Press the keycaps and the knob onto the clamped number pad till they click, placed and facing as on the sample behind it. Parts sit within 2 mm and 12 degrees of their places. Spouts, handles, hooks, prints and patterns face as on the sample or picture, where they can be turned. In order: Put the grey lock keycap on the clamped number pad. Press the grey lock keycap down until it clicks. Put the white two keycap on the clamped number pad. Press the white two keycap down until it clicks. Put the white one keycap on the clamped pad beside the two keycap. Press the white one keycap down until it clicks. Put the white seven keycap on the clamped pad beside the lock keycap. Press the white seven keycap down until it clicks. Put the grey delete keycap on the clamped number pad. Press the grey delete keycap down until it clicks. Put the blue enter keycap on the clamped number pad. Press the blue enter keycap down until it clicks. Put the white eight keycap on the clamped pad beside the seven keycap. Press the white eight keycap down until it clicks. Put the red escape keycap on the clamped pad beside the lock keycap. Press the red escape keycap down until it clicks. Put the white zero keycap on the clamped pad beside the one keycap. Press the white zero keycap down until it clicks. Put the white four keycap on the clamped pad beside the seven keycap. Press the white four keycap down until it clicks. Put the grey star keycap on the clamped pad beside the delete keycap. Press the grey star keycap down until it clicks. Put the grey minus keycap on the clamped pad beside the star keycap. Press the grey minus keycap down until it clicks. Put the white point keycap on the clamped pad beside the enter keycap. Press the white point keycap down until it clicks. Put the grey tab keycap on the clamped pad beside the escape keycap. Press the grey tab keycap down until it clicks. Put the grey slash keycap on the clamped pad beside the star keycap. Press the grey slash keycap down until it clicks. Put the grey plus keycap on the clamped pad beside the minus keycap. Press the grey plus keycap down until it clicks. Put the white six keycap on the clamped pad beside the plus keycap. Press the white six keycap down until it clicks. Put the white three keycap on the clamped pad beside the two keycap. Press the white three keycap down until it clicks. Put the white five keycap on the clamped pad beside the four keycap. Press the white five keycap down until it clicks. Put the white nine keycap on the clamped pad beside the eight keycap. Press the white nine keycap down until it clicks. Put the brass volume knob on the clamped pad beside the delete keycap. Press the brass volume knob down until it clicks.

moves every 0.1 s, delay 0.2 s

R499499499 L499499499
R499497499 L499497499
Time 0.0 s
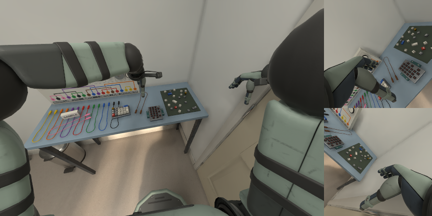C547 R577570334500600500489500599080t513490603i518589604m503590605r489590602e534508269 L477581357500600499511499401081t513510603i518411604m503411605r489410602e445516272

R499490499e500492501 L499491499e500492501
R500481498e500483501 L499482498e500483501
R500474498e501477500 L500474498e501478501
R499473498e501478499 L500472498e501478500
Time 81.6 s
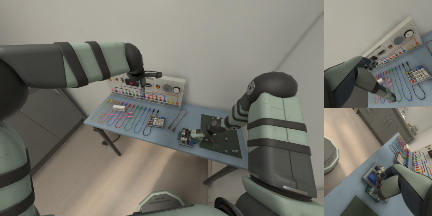C547 R551658325513599496406513531020t512520605i512569607m506536562r492534555e568542303 L476581357500600499511499401081t513510603i518411604m503411605r489410602e445516272

R513493496501507501500i500489499
R528495495502514503500i500490498
R541497493502520504500t500501500i500494499
R550499492503525505500
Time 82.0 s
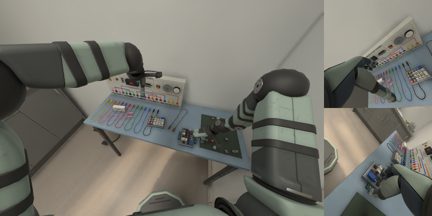C547 R558656324510599496410511541016t512520605i512561606m506536562r492534555e574540301 L477581357500600499511499401081t513510603i518411604m503411605r489410602e446516272

R554501491504527505500
R548504491504525505500
R536505493503519503500
R522505496502512502500
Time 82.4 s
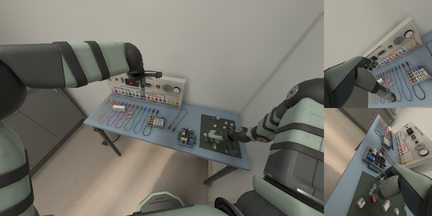C547 R577656321502600498430503571014t512521605i512558605m506536562r492534555e591542292 L476581357500600499511499401081t513510603i518411604m503411605r489410602e445516272

R511503498502506500500
hold
R500500498500501500500
R499499499
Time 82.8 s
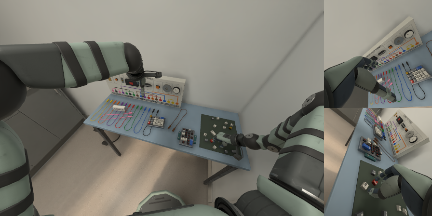C547 R584658320500600500438500579014t512521605i512558605m506536562r492534555e596545289 L476581357500600499511499401081t513510603i518411604m503411605r489410602e445516272

R499499499500500500500
R499500499
R497507497500502500500
R496514496500503500500
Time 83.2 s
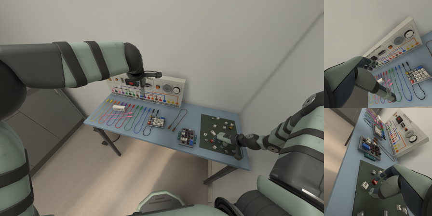C547 R584658320500600500439500579014t512521605i512558605m506536562r492534555e596545289 L476581357500600499511499401081t513510603i518411604m503411605r489410602e445516272

R497517497
R499515499500501500500
R499510499
R499505498
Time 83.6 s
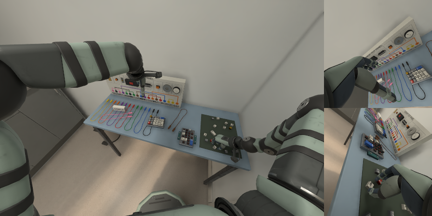C547 R583665319500600500441500581014t512521605i512558605m506536562r492534555e598550290 L476581357500600499511499401081t513510603i518411604m503411605r489410602e445516272

R499502499
hold
hold
hold
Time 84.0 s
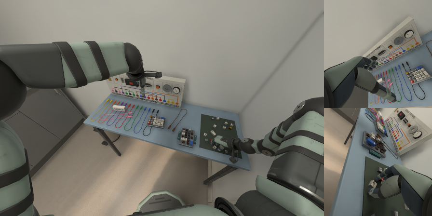C547 R583666319500600500441500581014t512521605i512558605m506536562r492534555e599552291 L476581357500600499511499401081t513510603i518411604m503411605r489410602e445516272

Rt500505500i500496500
Rt500506500i500495500
Rt500506500i500494500
Rt500506500i501494500
Rt500506500i501494500
Rt500504499i500496499
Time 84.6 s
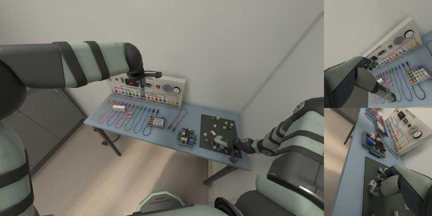C547 R583666319500600500441500581006t513526605i513553606m506536562r492534555e599552291 L476581357500600499511499401081t513510603i518411604m503411605r489410602e445516272

Rt501505498i501495498m500500498r500500498
Rm500500497
R499493499r500500497
R499482498i500496499m500500498
R498476499
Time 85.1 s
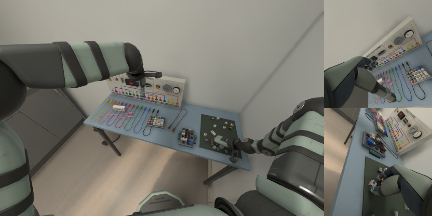C547 R583666319500600500441500581005t513527605i513552605m506536560r492534553e598551291 L476581357500600499511499401081t513510603i518411604m503411605r489410602e445516272

R496477500500502500500m500500498r500501499
R490482503500506500500
R481487508500512500500
R470491513500518500500
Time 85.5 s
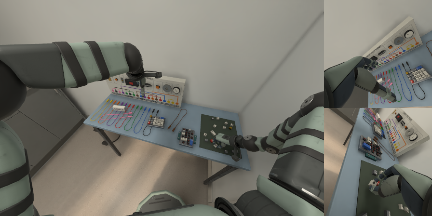C547 R582658320500600500443500582005t513527605i513552606m506537558r492534551e595543289 L476581357500600499511499401081t513510603i518411604m503411605r489410602e445516272

R461495518500524500500
R455497520500527500500
R454499520500528500500e452494524
R455501519500527500500e452498521
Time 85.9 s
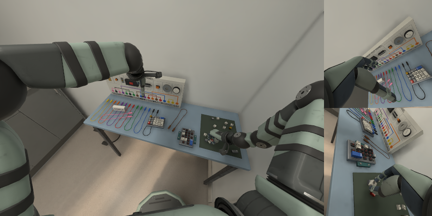C547 R569655326500600500468500595005t513527605i513552606m506536557r492535551e583539295 L476581357500600499511499401081t513510603i518411604m503411605r489410602e445516272

R459501519500526500500e446501520
R462501518500525500500e437504518
R465501516501523500500
R470503512501520500500
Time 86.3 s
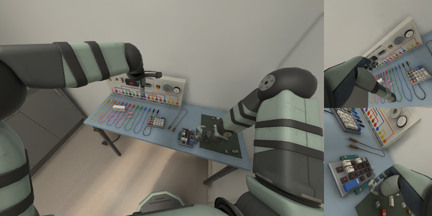C547 R552656335500600499505501600005t513527605i513552606m506536557r492535551e561539304 L476581357500600499511499401081t513510603i518411604m503411605r489410602e445516272

R480502508500514500500
R491500504500507500500
R498500501500503500500
hold
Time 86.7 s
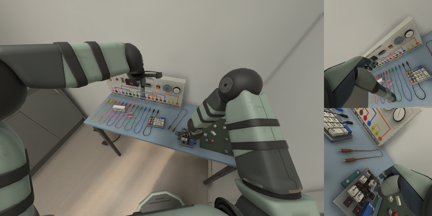C547 R542657340500600500528500596005t513527605i513552606m506536557r492535551e547542306 L477581357500600499511499401081t513510603i518411604m503411605r489410602e446516272

hold
hold
hold
hold
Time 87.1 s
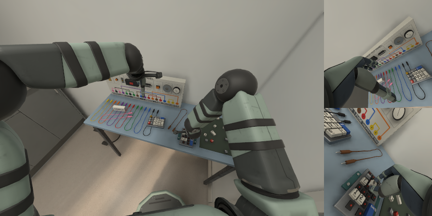C547 R541657340500600500530500596005t513527605i513552606m506536557r492535551e546542306 L477581357500600499511499401081t513510603i518411604m503411605r489410602e445516272

R501499499
hold
hold
hold
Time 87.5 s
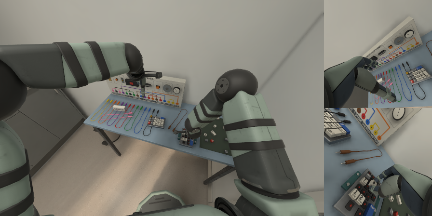C547 R542657340500600500530500596005t513527605i513552606m506536557r492535551e546542306 L477581357500600499511499401081t513510603i518411604m503411605r489410602e446516272

R500503499
R500507498
R500511498
R499511498
R499507499
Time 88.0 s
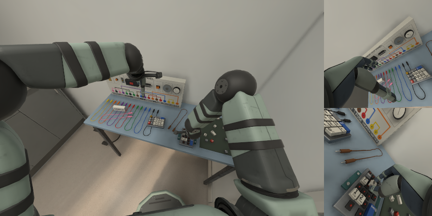C547 R542660340500600500530500596005t513527605i513552606m506536557r492535551e546544307 L477581357500600499511499401081t513510603i518411604m503411605r489410602e446516272

R500503499
R500501499
hold
hold
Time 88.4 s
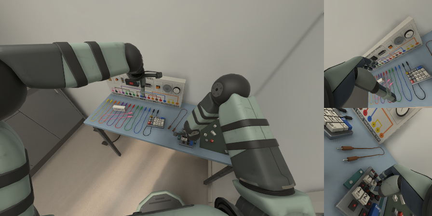C547 R542662340500600500529500596005t513527605i513552606m506536557r492535551e546546308 L477581357500600499511499401081t513510603i518411604m503411605r489410602e446516272

hold
Rt499502499i500498499
R499500499t500501500i500500501
Rt500499500i500501500
Ri500501500
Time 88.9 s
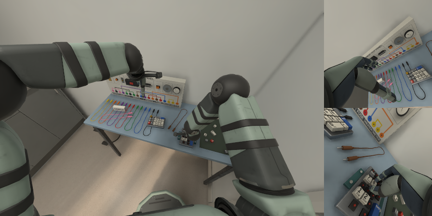C547 R542662340500600500529500596005t513527605i513553605m506536557r492535551e545547308 L477581357500600499511499401081t513510603i518411604m503411605r489410602e446516272

Rt500499500i500501499
R500499499t500498500i500502500
R500497499t501494500i500505500
R500494499t500492500m500500502r500499502
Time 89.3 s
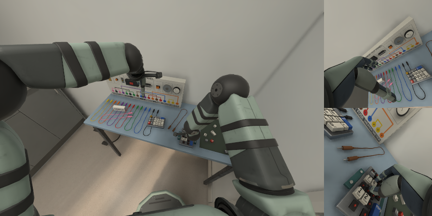C547 R542662340500600500529500596007t513526605i513554606m506536557r492535551e545547308 L477581357500600499511499401081t513510603i518411604m503411605r489410602e446516272

R499491498499500500500i500503500m500501503r500499503
R499490496498499501500t500498500r500499503
R499492493494499502500t500501500m499500502r500500502
R499494491492500503500m499500502
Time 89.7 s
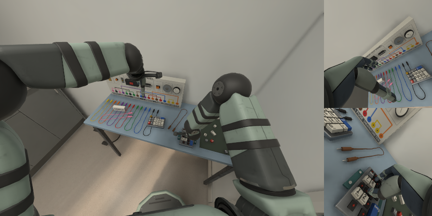C547 R541660340500600499529501596016t513519605i513559606m506537559r492534553e546544307 L477581357500600499511499401081t513510603i518411604m503411605r489410602e446516272

R499497491492500502500r500500501
R499498492494500502500
R498499495496500501500m500500501
R499499498
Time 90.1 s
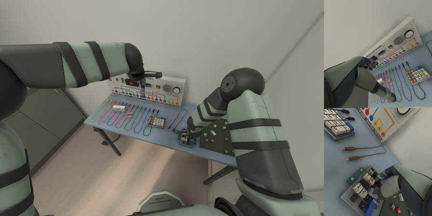C547 R541658336496599488529512595015t513520605i513559606m505537562r492534555e550540305 L477581357500600499511499401081t513510603i518411604m503411605r489410602e445516272

hold
hold
R500502499
R500504499
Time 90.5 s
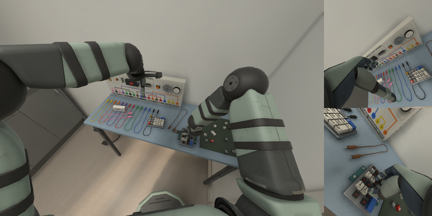C547 R541658336496599486529514595015t513520605i513559606m505537562r492534555e551540305 L477581357500600499511499401081t513510603i518411604m503411605r489410602e446516272

R500506499
R500507499
R499508498
R499511497
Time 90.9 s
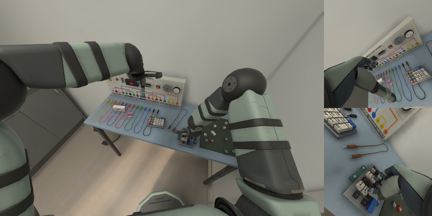C547 R541659337496599487529513595014t513520605i513557605m505537562r492534555e550542306 L477581357500600499511499401081t513510603i518411604m503411605r489410602e446516272

R499513497
R499514496i499504501
R499514494i499506502
Ri499508503
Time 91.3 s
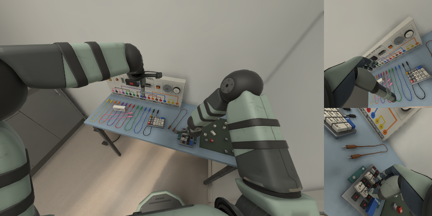C547 R541660338496599489529511595012t513520605i513553604m505537562r492534555e550543308 L477581357500600499511500401081t513510603i518411604m503411605r489410602e446516273

R498513493i499510503
Ri499511503
R498512493i499512503
R498504493i499514503
R498495493i499514503
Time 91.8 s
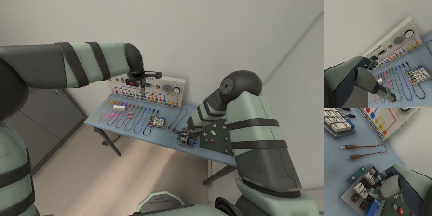C547 R541660338496599490529511595012t513520605i513553604m505537562r492534555e550543308 L477581357500600499511499401081t513510603i518411604m503411605r489410602e446516273

R499492496i499513503
R501491498499501500500
R506492497500503500500i500495499
R513493496501507500500i500491498
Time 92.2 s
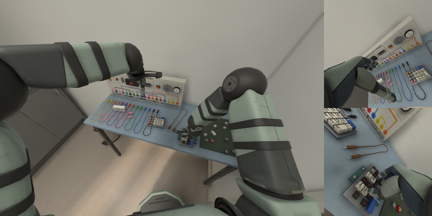C547 R541657336496599487530514594019t513520605i512568607m505537562r492534555e550540305 L477581357500600499511499401081t513510603i518411604m503411605r489410602e446516271

R525495494503513499500
R537496493503519498500i500496499
R548498493504523498500
R553499492504526498500
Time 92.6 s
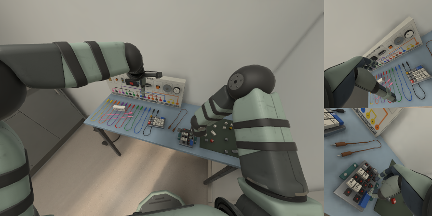C547 R553655334495600491549510587015t513520605i512559605m505537562r492534555e554538304 L477581357500600499511499401081t513510603i518411604m503411605r489410602e446516272

R554501491504528497500
R551503491504527496500
R544505492503523496500
R535506494502518497500
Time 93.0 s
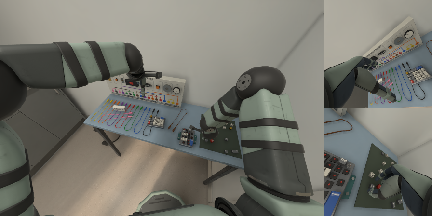C547 R575656331498600499578503562015t513520605i512559605m505537562r492534555e560540305 L476581357500600499511499401081t513510603i518411604m503411605r489410602e445516272

R521504496501511498500
R510502497501505499500
R503500498500502499500
hold
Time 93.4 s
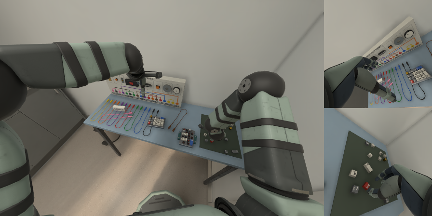C547 R583658329500600500586500551015t513520605i512559605m505537562r492534555e563543306 L476581357500600499511499401081t513510603i518411604m503411605r489410602e445516272

hold
hold
hold
hold
hold
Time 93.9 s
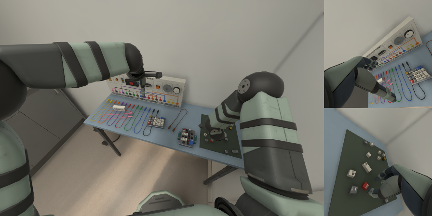C547 R583658330500600500586500550015t513520605i512559605m505537562r492534555e563544306 L476581357500600499511499401081t513510603i518411604m503411605r489410602e445516272

R498499499
hold
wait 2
R499508500500501500500
R499515501500503500500
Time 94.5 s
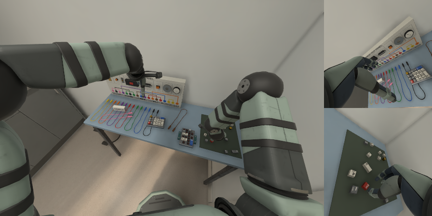C547 R583658330500600500586500550015t513520605i512559605m505537562r492534555e562544306 L477581357500600499511499401081t513510603i518411604m503411605r489410602e445516272

R499518501
R499515500
R499510499
R499505499
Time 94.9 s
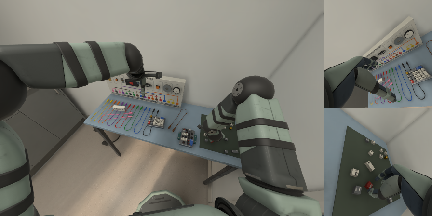C547 R583665330500600500588500548015t513520605i512559605m505537562r492534555e561550309 L477581357500600499511499401081t513510603i518411604m503411605r489410602e445516272

R499502498
hold
hold
hold
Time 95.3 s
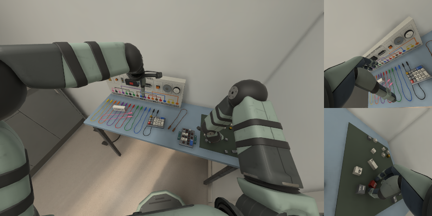C547 R583666330500600500588500548015t513520605i512559605m505537562r492534555e561552309 L477581357500600499511499401081t513510603i518411604m503411605r489410602e445516272

Rt499504500i500497500
Rt499505500i500495500
Rt499505500
Rt500505500i500495500
Rt500505500i500495500
Rt501506500i501495500
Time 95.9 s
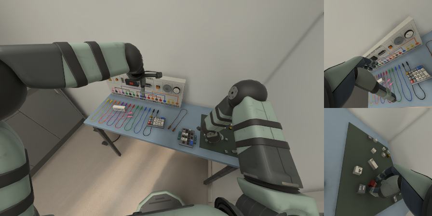C547 R583666330500600500588500548007t512525605i513554605m505537562r492534555e561552309 L477581357500600499511499401081t513510603i518411604m503411605r489410602e445516272

Rt500503499i500497499
Rt501505498i501496498m500500498r500500498
R500493499m500500497
R500483499t501507499i501494499r500500497
R499476499501499500500m500500497
